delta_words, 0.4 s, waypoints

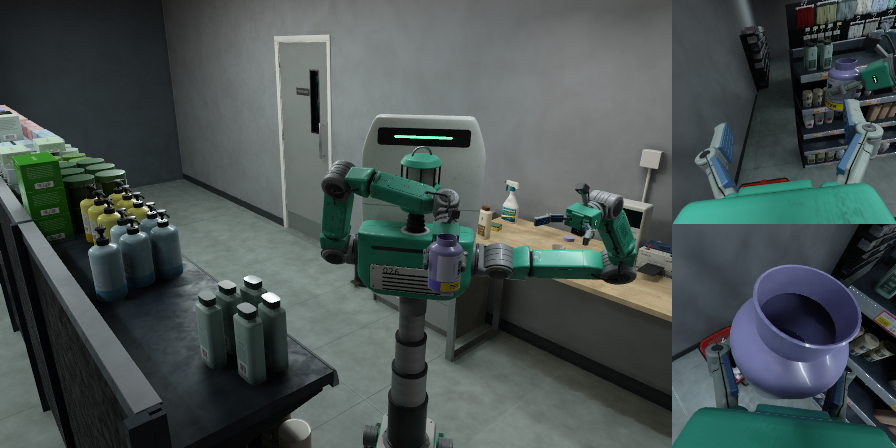R 278 557 1183, -16 50 -85, -98 0 18, 84. L 565 464 1188, -81 14 -58, -59 -8 81, 116. Base. Camera 1109, 0 34 94, 100 1 0

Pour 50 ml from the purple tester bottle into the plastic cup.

R left 1 up 1 away 1 tipaway 0 close 10 L left 1 up 1 away 1 tipaway 0 B505554616
